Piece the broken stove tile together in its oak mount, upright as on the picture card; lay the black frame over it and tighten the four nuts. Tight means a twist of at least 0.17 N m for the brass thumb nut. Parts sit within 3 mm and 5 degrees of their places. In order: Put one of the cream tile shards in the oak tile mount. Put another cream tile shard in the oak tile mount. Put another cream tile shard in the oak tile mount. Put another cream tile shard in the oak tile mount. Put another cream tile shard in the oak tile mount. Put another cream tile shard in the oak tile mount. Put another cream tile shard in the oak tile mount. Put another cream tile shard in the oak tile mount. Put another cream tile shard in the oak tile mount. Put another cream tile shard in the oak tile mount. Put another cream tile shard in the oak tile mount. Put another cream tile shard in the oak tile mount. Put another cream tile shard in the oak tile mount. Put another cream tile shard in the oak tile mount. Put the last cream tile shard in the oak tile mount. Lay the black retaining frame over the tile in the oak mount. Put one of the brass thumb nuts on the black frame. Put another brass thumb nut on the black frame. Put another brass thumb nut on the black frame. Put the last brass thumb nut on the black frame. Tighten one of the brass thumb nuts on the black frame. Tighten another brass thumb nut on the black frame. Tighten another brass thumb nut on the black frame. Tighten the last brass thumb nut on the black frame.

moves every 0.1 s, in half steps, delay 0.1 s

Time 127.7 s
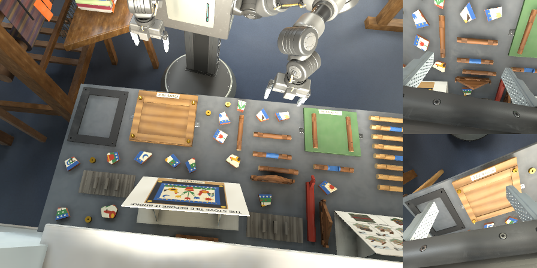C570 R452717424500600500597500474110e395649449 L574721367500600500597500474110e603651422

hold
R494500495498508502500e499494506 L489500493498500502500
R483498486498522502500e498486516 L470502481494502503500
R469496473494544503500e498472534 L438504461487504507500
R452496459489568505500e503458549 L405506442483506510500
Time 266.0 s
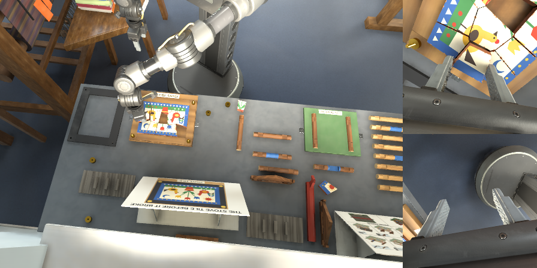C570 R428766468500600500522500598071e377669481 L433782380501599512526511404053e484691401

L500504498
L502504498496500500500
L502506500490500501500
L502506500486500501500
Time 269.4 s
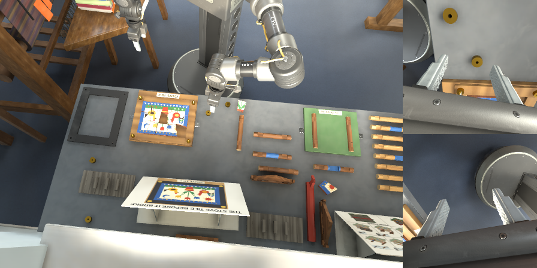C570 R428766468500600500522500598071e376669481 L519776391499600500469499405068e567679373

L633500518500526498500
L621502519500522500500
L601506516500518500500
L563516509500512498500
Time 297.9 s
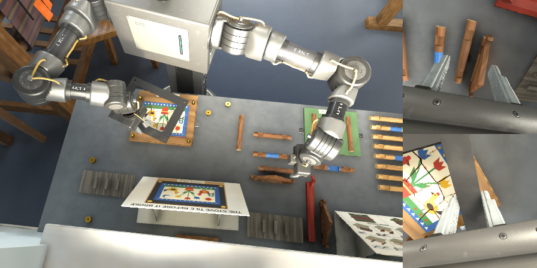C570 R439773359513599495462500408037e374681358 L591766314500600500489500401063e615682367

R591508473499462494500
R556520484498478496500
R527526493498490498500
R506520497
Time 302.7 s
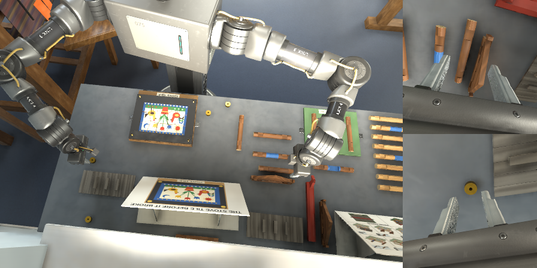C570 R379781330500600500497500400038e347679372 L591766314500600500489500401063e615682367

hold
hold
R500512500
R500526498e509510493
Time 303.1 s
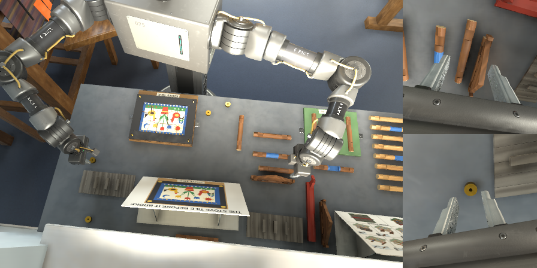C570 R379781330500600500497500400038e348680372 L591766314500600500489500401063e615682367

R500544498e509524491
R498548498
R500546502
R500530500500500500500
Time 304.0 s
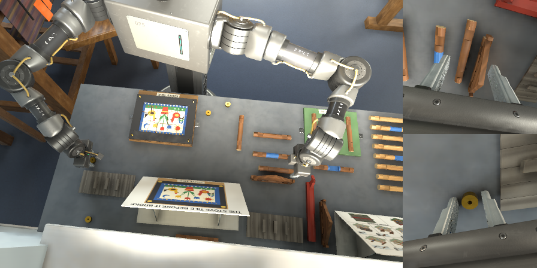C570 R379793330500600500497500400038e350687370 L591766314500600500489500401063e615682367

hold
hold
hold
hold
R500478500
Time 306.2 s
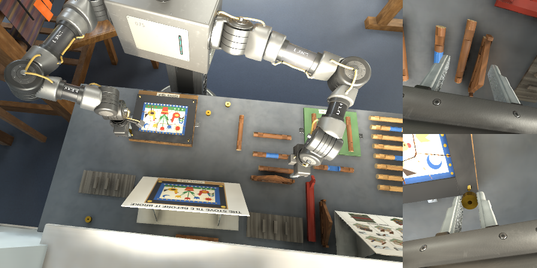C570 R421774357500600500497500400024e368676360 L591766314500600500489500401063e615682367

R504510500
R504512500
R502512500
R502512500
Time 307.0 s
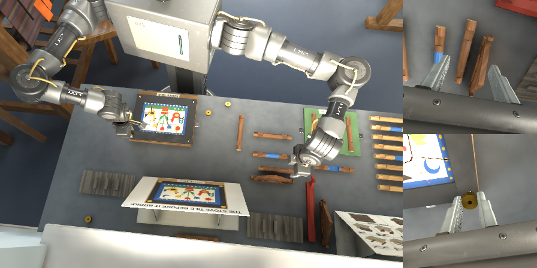C570 R422779356500600500497500400024e369680360 L591766314500600500489500401063e615682367

R500512500
R500510500
R500508500
R498508502
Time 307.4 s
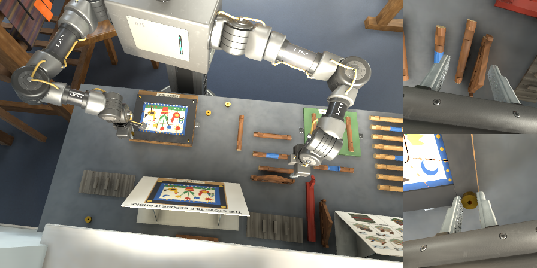C570 R422781356500600500497500400024e369682359 L591766314500600500489500401063e615682367

R498508500
R500506500
R500502500500500500515
R500500500500500500510
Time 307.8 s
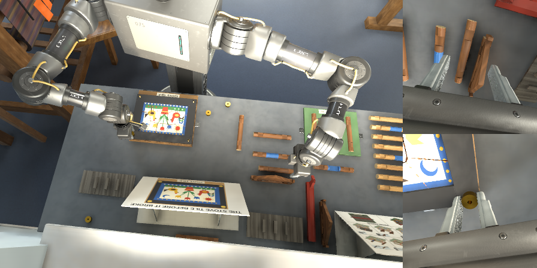C570 R422782357500600500497500400024e369683359 L591766314500600500489500401063e615682367

hold
hold
hold
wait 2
R498482500
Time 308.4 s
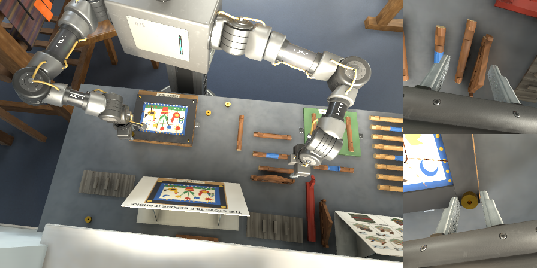C570 R422782357500600500497500400034e369683359 L591766314500600500489500401063e615682367

R488468499
R458464498
R426474494
R412486493
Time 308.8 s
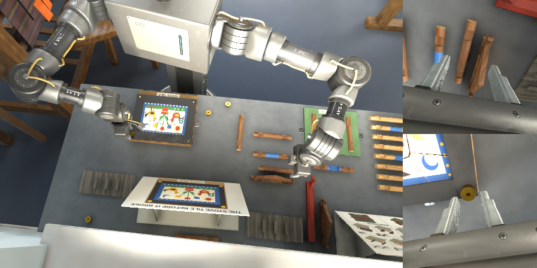C570 R419777356500600500497500400034e366679361 L591766314500600500489500401063e615682367

R416496493500500500500
R434500495
R456500495
R480500498
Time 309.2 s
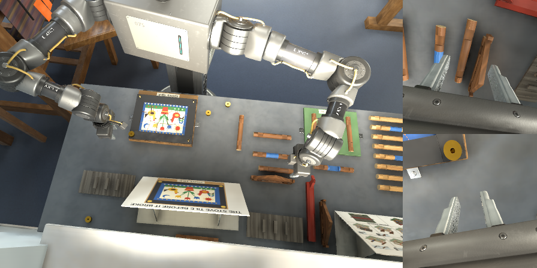C570 R403776355500600500497500400034e352677369 L591766314500600500489500401063e615682367

R492500499
hold
hold
hold
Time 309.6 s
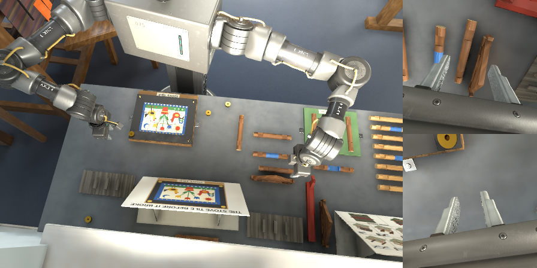C570 R400776355500600500497500400034e350677371 L591766314500600500489500401063e615682367

B500500503
B500500513
B500500528
R504498500 L504500502 B500500542
B500500554
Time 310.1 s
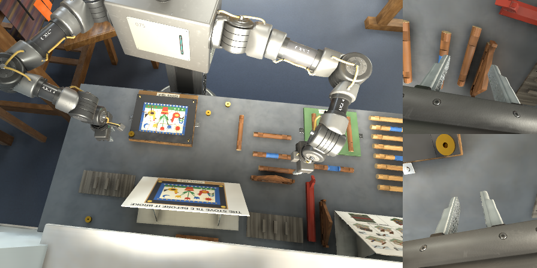C570 R404776352500600500501500400034e353677366 L596766319500600500493500400063e618682373

R504498500 L504502502 B500500563
L502500502 B500500570
R500500500 B500500573
R500500500 B500500574
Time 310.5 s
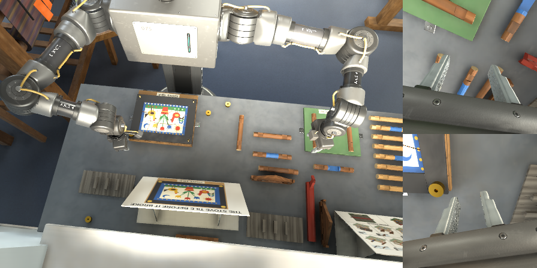C570 R422776341500600500519500402034e369677345 L617766344500600500511500401063e629682401

L500500502 B500500572
B500500566
B500500558
L498498498 B500500548
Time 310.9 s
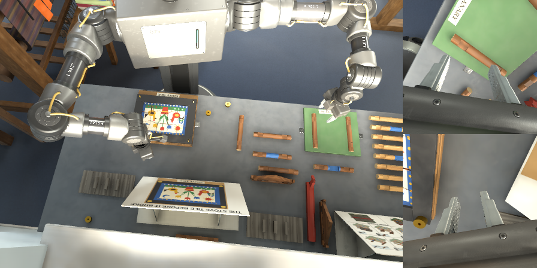C570 R446776333500600500540500408034e393677326 L636766377500600500532500405063e634683436

B500500536
B500500521
R496500500 L498500498
L496498496
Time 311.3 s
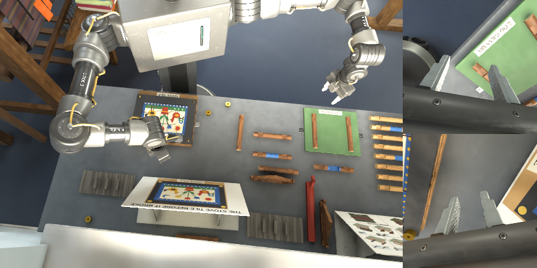C570 R459775331500600500550500413034e407677317 L642766396500600499542500409063e635682454

hold
hold
hold
R483498492498506498504
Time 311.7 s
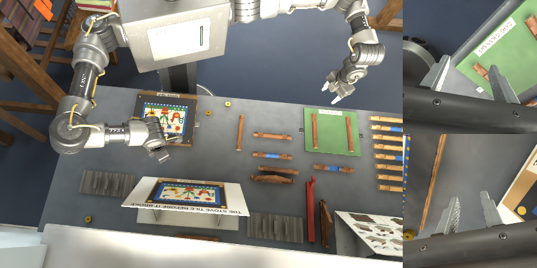C570 R458776330500600500550500413034e407677317 L642766395500600500543500410063e635682453

R458498482498514498500
R421498468496528496500
R396496457495538493500
R379496447495546491500
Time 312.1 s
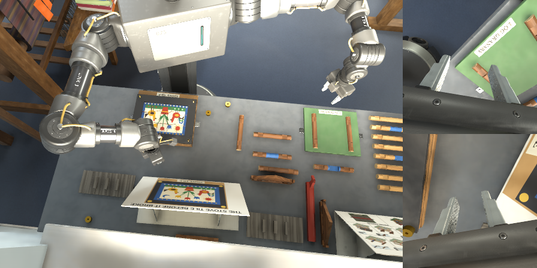C570 R451775327501600499541498409038e397677319 L642766395500600500542500409063e635682453

R373494441495550489500e347498557
R374496431493550487500e356502568
R381496423491548485500e372508573
R386500416492548483500e390514573
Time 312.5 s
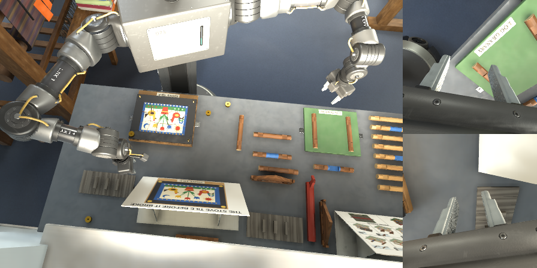C570 R426774316508599493509493401038e368677329 L642766395500600500542500409063e635682453

R393498410492548481500
R395500405492548479500
R396502401490548477500
R400510399491546475500
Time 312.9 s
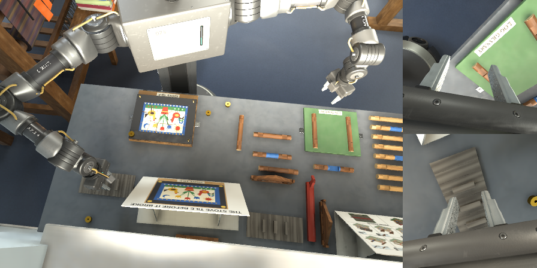C570 R404774298517597484475489404038e349680343 L642766395500600500543500409063e635682453

R404518398491546475500
R417524407496546476500
R438524419502544476500
R466524442504534480500
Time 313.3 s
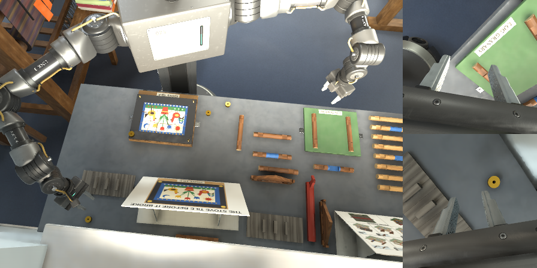C570 R385777279526593473444492417038e343686348 L642766395500600500542500409063e635682453

R488522463503522488500
R500514482
hold
hold
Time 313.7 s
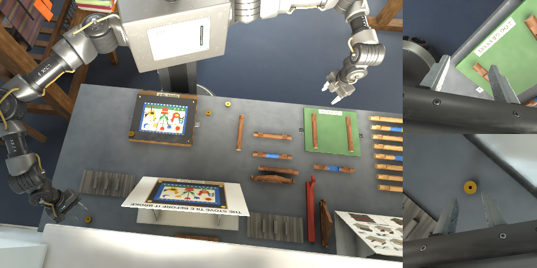C570 R380781270530591471431500428038e346690345 L642766395500600500542500409063e635682453

hold
hold
hold
R502500500
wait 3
R505512494500500498500
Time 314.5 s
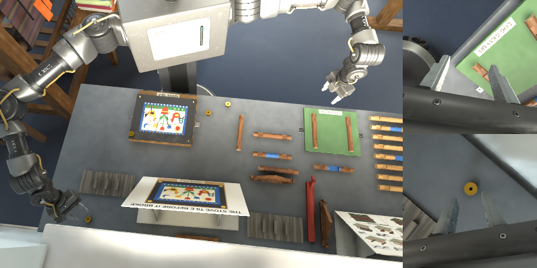C570 R380781270530591471431500428038e347690345 L642766395500600500542500409063e635682453

R507524491
R512538485
R516544484
R516540486
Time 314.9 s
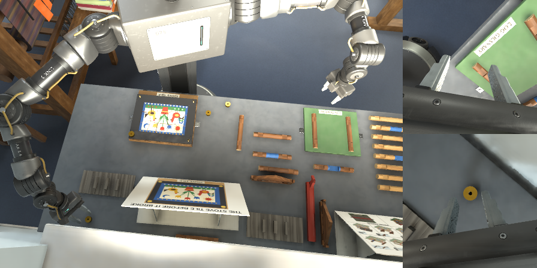C570 R382787268531591471431500428038e349692343 L642766395500600500542500409063e635682453

R511528489
R505514494
hold
hold
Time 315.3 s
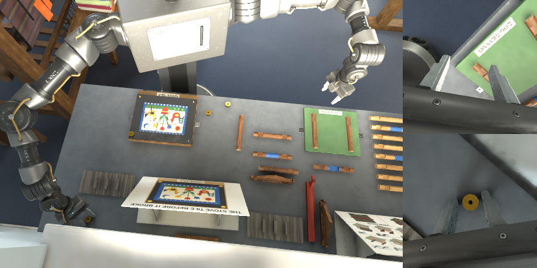C570 R384792266531591471431500428038e353696340 L642766395500600500542500409063e635682453

R500500500500500500476
hold
hold
hold
hold
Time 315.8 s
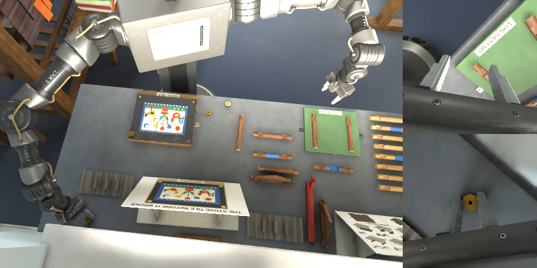C570 R384792266531591471431500428024e353696340 L642766395500600500542500409063e635682453

hold
R491482507
R488462519498500502500e472468517
R498442540495494508500
R518434564495486514500
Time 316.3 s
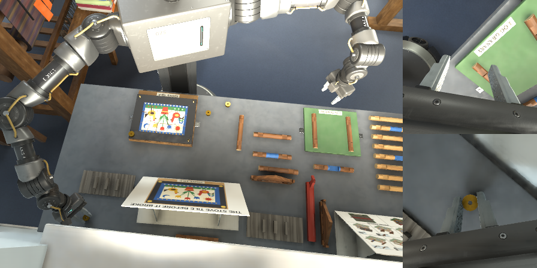C570 R382787268530591470431499428024e350693342 L642766395500600500542500409063e635682453

R550436582495488512500
R577446590
R595462594502500500500
R601472597506504499500
